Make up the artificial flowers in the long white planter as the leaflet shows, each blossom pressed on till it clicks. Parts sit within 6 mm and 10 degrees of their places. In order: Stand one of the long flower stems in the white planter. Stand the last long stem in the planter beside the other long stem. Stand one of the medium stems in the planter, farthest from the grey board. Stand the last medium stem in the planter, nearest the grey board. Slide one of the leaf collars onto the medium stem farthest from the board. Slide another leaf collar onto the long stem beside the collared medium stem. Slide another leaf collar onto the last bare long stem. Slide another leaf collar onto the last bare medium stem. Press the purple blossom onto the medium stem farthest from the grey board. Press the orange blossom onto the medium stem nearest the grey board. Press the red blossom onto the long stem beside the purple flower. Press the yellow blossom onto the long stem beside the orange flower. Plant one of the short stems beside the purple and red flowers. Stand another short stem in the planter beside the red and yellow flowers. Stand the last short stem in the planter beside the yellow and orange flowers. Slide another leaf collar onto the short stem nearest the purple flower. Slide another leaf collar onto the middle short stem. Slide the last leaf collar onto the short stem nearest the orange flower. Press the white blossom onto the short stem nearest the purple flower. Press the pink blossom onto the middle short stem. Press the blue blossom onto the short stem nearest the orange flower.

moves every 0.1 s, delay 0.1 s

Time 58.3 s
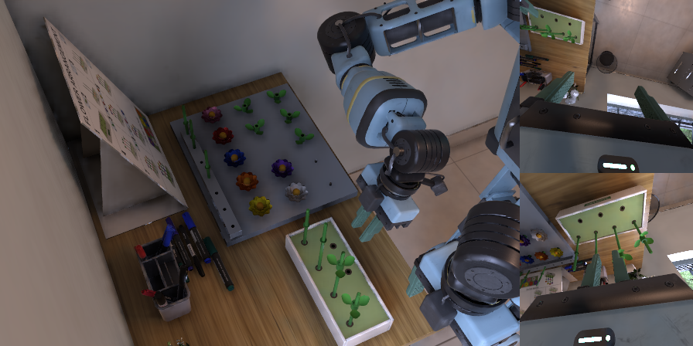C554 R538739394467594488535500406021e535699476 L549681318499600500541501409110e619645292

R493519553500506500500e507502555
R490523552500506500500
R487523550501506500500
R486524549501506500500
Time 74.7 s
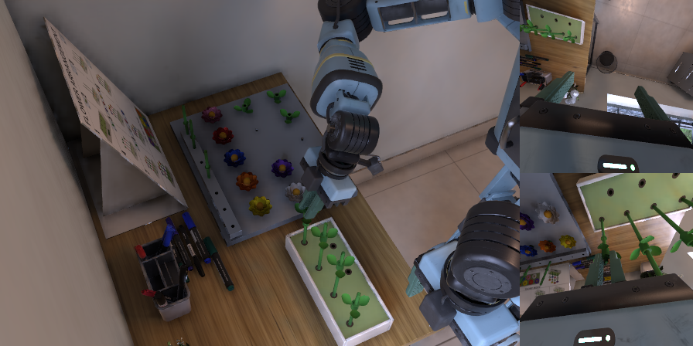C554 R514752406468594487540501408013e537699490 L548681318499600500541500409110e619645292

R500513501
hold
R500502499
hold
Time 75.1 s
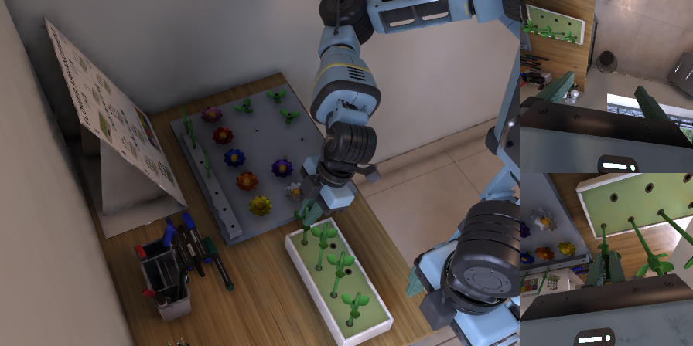C554 R514757406467594487540501408013e538701490 L548680318499600500541500409110e619645292

hold
R500500500500501500510
R500500500500501500508
hold
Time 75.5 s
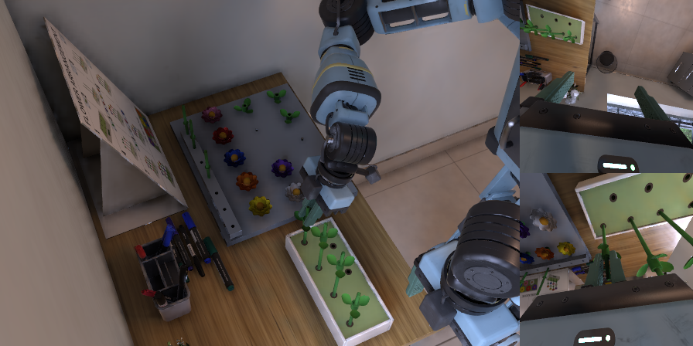C554 R514757406467594487539501408023e538701490 L548681318499600500541500409110e619645292

hold
R501498501
R511489505
R522479509
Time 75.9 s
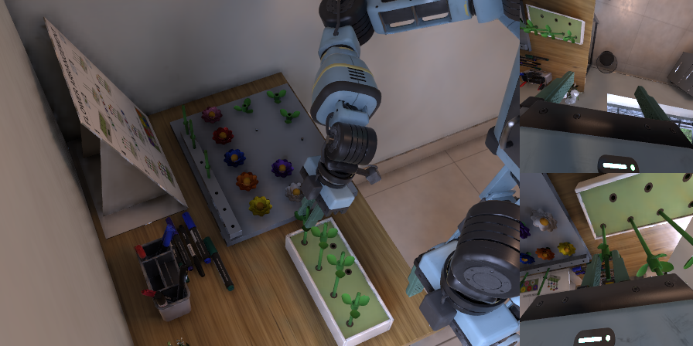C554 R515756407467594487539501408021e538700491 L548681318500600500541500409110e619645292

R530476513
R533480516
R523488511
hold
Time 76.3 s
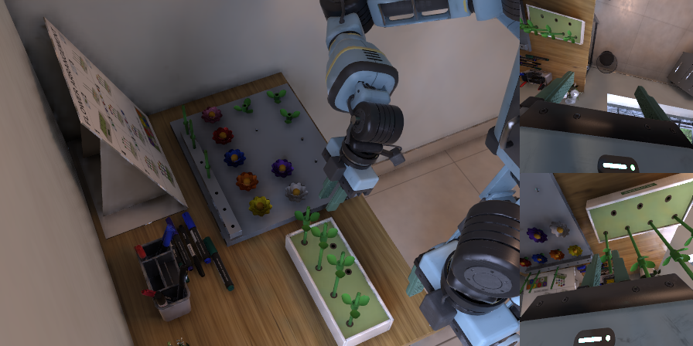C554 R528747412467593486539501408021e538698496 L549680318499600500541500409110e619645292

hold
hold
R496506509500499500540
R490513519500500500540
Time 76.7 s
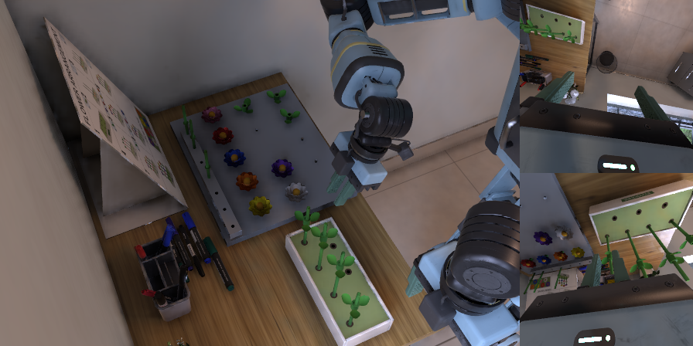C554 R528747412467593487539501408021e539698498 L548681318500600500541500409110e619645292

R485520530500500499536e510495530
R481524537
R479526540500500500500
R479527540
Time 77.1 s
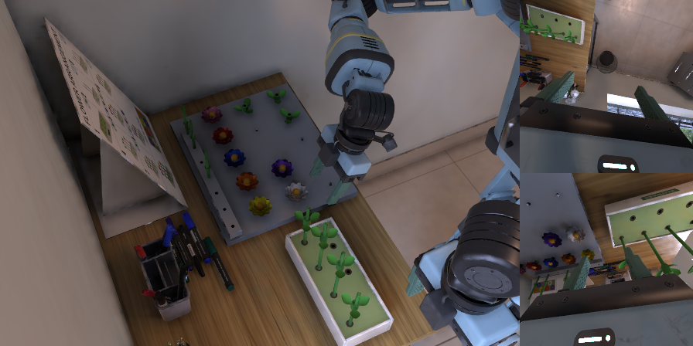C554 R521756427468594487540501408064e545697512 L548680318499600500541500409110e619645292

R479526540
R479526540
R479527540
R480527538e511493517
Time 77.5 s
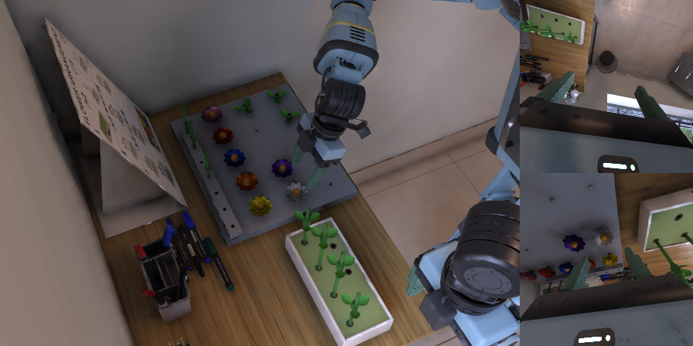C554 R512767444468594487540501408064e552695523 L549681318499600500541500409110e619645292

R484522531
R488516523
R494510513
hold
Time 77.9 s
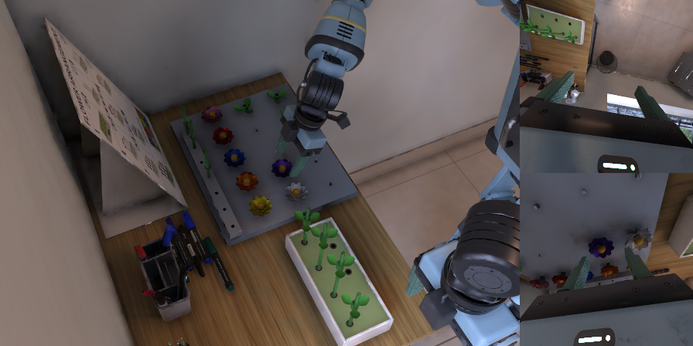C554 R506776457468594487540501408064e554693527 L548681318499600500541500409110e619645292

hold
hold
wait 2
R500500499
hold
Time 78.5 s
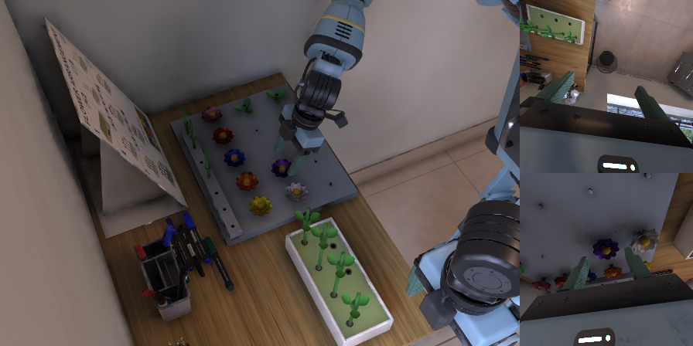C554 R506777457468594487540501408064e554693527 L548681318499600500541500409110e619645292

hold
hold
R498511499
R495521498
R495522498
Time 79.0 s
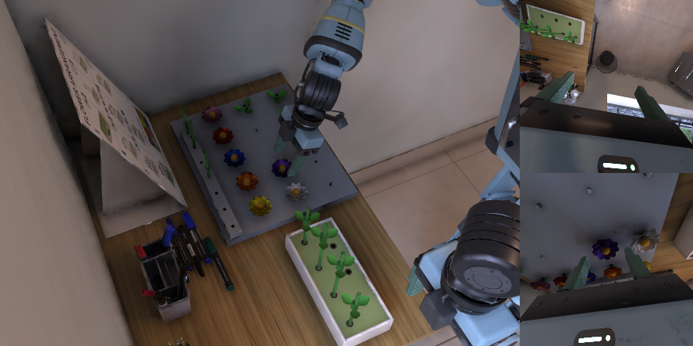C554 R505780457468594487540501408064e554696525 L549680318499600500541500409110e619645292

R496517498
R498509499
hold
R500500500
